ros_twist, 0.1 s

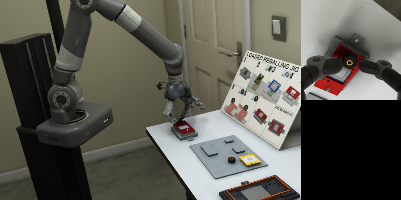R 438 245 48, 0 0 -100, 25 97 0, 24, tips 0 -25 158, 30 122 159, 0 22 161, -30 124 157. Base. Camera 1036 -916 644, -50 79 -35, 86 49 -13

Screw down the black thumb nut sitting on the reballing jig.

twist: {linear: {x: -0.004, y: -0.005, z: -0.001}, angular: {x: -0.01, y: 0.01, z: 1.93}}
gripper: {position: 0.023}
thumb: {thumb_x: 0.000, thumb_y: 0.000, thumb_z: 0.000}
index: {index_x: 0.000, index_y: 0.000, index_z: 0.000}
middle: {middle_x: 0.000, middle_y: 0.000, middle_z: 0.000}
ring: {ring_x: 0.000, ring_y: 0.000, ring_z: 0.000}
cmd_vel: {linear: {x: 0.000, y: 0.000}, angular: {z: 0.00}}
